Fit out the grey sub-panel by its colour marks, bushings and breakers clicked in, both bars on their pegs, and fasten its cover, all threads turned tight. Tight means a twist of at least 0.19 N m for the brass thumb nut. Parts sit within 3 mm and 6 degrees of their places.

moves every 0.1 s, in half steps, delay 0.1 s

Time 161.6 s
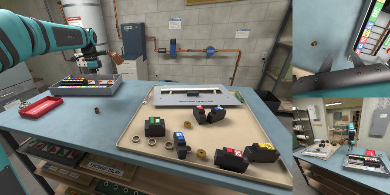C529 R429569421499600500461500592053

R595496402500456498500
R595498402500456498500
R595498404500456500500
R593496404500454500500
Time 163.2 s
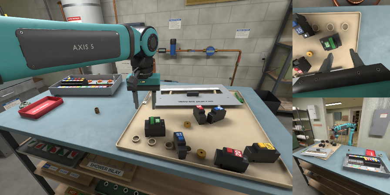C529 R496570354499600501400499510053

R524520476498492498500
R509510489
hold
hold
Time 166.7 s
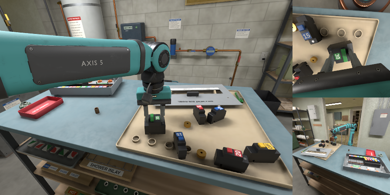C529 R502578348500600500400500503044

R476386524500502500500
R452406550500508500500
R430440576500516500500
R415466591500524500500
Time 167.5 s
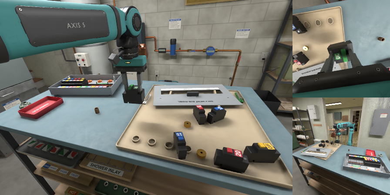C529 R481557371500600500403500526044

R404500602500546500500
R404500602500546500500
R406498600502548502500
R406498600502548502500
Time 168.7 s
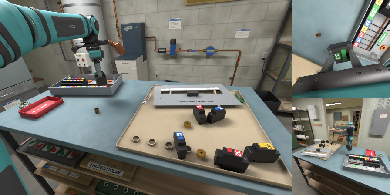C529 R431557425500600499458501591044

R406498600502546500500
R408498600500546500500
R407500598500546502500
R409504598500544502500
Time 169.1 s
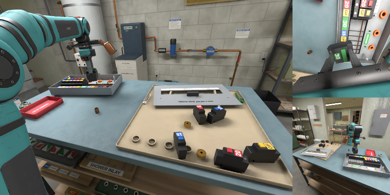C529 R414557443501600500486500599044

R413510591500536502500
R424518580500530500500
R446524558500520500500
R467524533502514500500
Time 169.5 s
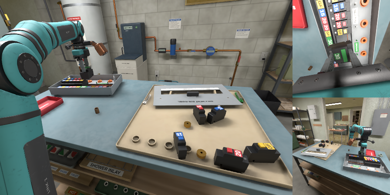C529 R399560460500600499508501600044

R487514513
hold
R500498498
hold
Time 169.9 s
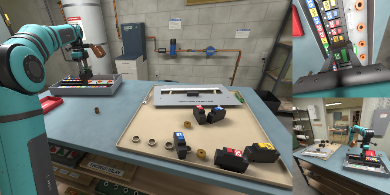C529 R396563463500600500512500599044

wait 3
R502494496
hold
hold
R502508494
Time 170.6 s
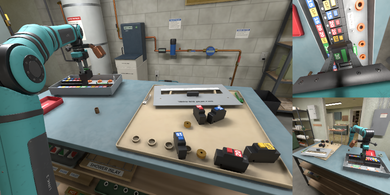C529 R396563463500600500512500599044

R504524494
R504548494
R502562496
R500560498
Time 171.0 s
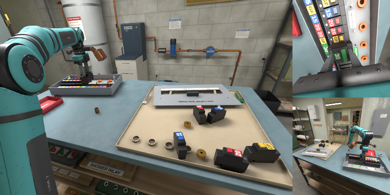C529 R397569462500600500512500599044

R500546498
R500532498
R500526496
R500528496
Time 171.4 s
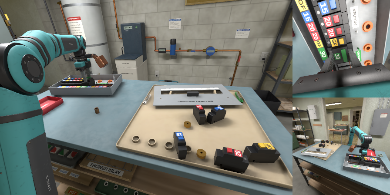C529 R397578462500600500512500599044

R500532496
R500536496
R500542496
R500546498
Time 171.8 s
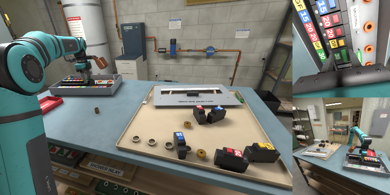C529 R396580462500600500513500599044

R500544498
R502528498
R502512498
R502500498
R500492496
R500490496
hold
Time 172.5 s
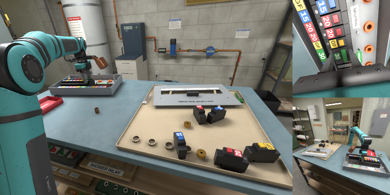C529 R396580462500600500512500599044

hold
R502490496500500500510
R502490496500500500509
hold
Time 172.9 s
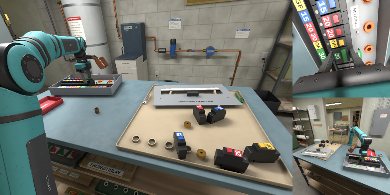C529 R396579462500600500513500599054

R500498498
R500496498
R502476498
R507456493
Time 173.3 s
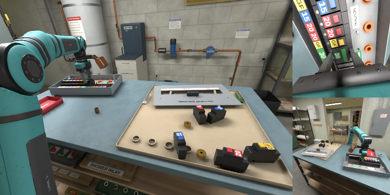C529 R396579462500600500512500599053

R532444477500498500500
R561446459500494500500
R592462443500488500500
R605478435500480500500
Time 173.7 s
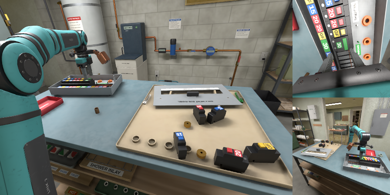C529 R403570458500600500510500599053

R613490431500474500500
R613494429500468500500
R613496429500462498500
R613496429500458498500
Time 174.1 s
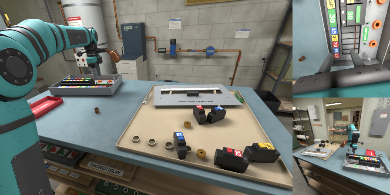C529 R423569446499600500494500600053

R615498429500456498500
R615498429500456500500
R615496429500454500500
R613496429500454500500
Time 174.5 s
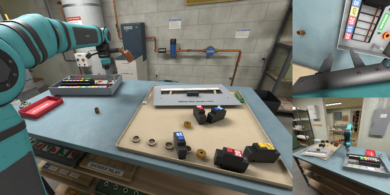C529 R444569434499600499467500594053

R615496429502454498500
R615498429502456498500
R615496429502456498500
R613498429500456498500
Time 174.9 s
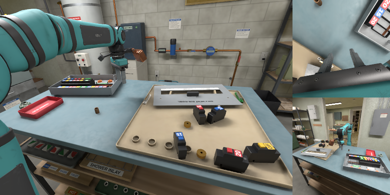C529 R464569422499600500442500581053

R613496429500454498500
R615498429500454498500
R615496429500456500500
R615498429500456500500
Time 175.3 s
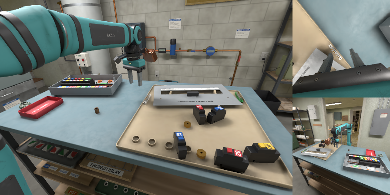C529 R485569410500600500421500561053

R613498429500456500500
R613498429500454498500
R613498429500454498500
R613498429500454498500
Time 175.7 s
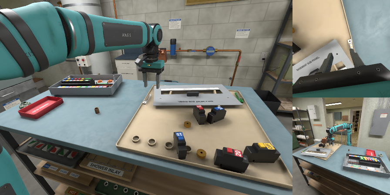C529 R505569398499600500407499537053

R615498431500456498500
R615498431500456498500
R613496431498456498500
R613496429498454500500
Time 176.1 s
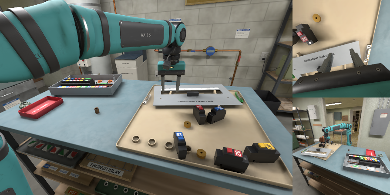C529 R526569386500600501401500510053

R613498431498454500500
R613500431500456500500
R613500431500458498500
R611502431500462498500
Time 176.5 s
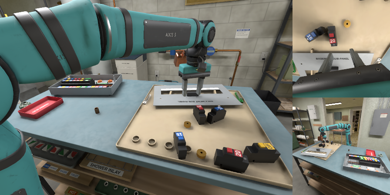C529 R546569374499600500402499482053

R605510435500468498500
R592516443500476498500
R567522457500484498500
R540520473498490498500
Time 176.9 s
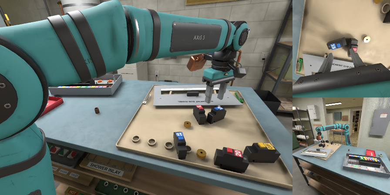C529 R565571362500600501407500464053

R515514489498494500500
hold
hold
hold
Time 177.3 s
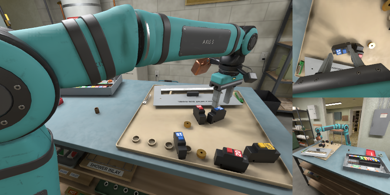C529 R569574360499600500408499460053

hold
hold
R496498500
R494498502
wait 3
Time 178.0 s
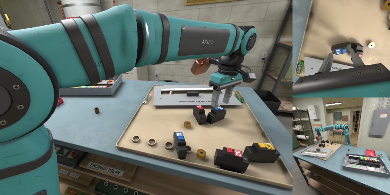C529 R568574361499600500408499460053

R496518502
R494536504
R496548504
R496540500
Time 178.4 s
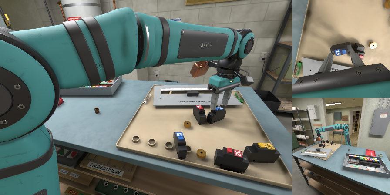C529 R568578361499600500408499460053

R498524498
hold
hold
R498496500500498498460
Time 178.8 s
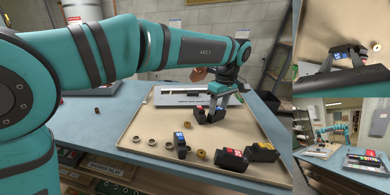C529 R568583361499600500408499460053

R498496500500498498460
R498498500500500500460
R498498500500500500490
R498498500500500500490
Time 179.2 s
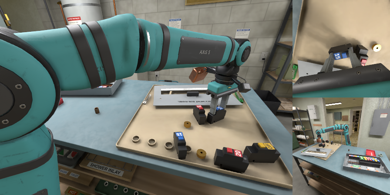C529 R568583361500600499408500460044

R498498500502500500490
hold
hold
hold
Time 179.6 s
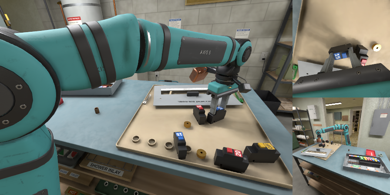C529 R568583361499600500408500460044

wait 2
R496476500
R496450500
R496410500
R492388503
R469388517498504500500
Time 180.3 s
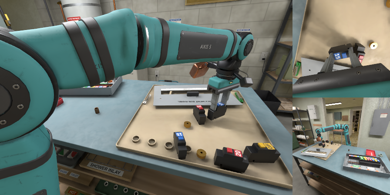C529 R568576361500600500408500460044

R441406535498508500500
R410438553500516498500
R393464567500524498500
R385484569500534500500
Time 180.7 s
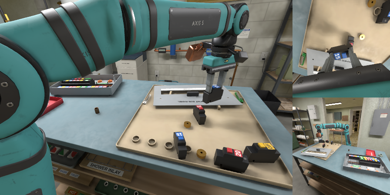C529 R560559366500600500407500464044

R383494572500540502500
R383498572502544502500
R381498572502546500500
R383496572502546500500
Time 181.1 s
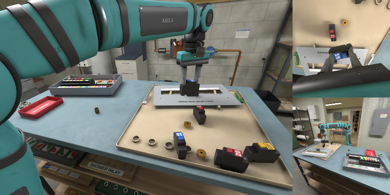C529 R539557379500600499401500487044

R383496572500546500500
R383496572500546500500
R383498572500546500500
R383498570502546500500
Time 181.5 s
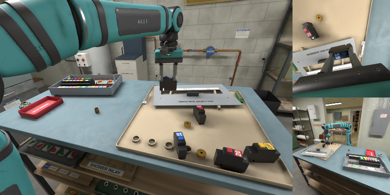C529 R518557392500600499401500515044

R385498569502546502500
R385498569502546502500
R385498571500546502500
R383498572500546500500
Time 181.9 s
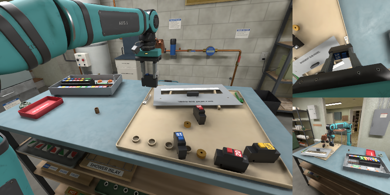C529 R498557405500600500410500543044

R383496572500546500500
R383496570502546500500
R385496569502546502500
R385498569502546502500
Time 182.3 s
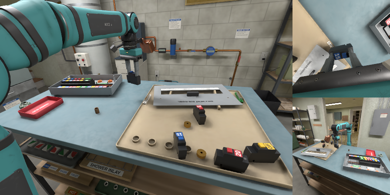C529 R477557418501600499426501567044

R385498569500546502500
R385498569500546500500
R385496569500546500500
R387496569500546500500
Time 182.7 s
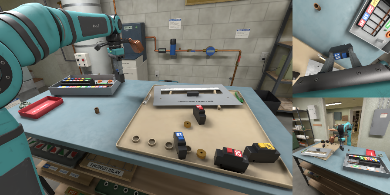C529 R456557430500600500448500585044

R387496569500544502500
R387496569500544502500
R385498569502546502500
R385500569500546500500
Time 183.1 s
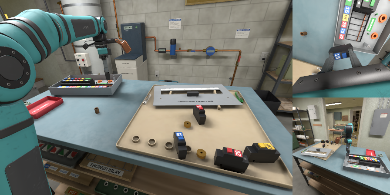C529 R436557443500600500474501596044

R387504567500544500500
R395510565500538502500
R406518558502532502500
R433524539502524502500
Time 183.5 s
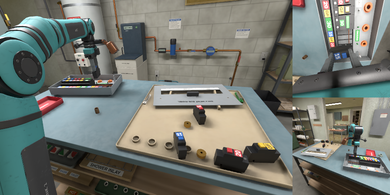C529 R415558456501600499501501600044

R460526523500516500500
R485516507
hold
hold
